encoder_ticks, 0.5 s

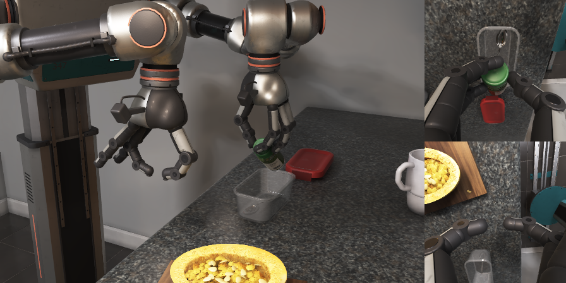R joints 81 27 -73 73 -106 102 25, 632 -172 1075, 3 -8 -100, -95 -31 -1, 19, tips 0 -19 129, 23 103 129, 0 18 131, -23 100 131. L joints 77 13 -63 63 -115 109 -123, 634 85 1075, -2 8 -100, -97 -22 0, 33, tips 0 25 144, 23 1 143, 0 -26 147, -23 -17 146. Torso joints 788. Base. Camera 1180 -570 1365, -69 65 -32, 68 73 1
2973,2358,1212,2884,842,3204,2336,19,0,-19,129,23,103,129,0,18,131,-23,100,131,2925,2195,1331,2768,736,3288,643,33,0,25,144,23,1,143,0,-26,147,-23,-17,146,788,0,0,2048

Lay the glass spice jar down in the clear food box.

2974,2358,1212,2884,842,3205,2336,19,0,-19,129,23,102,129,0,17,131,-23,103,128,2930,2204,1278,2764,770,3247,647,18,0,12,140,23,1,143,0,-12,143,-23,-13,145,788,0,0,2048
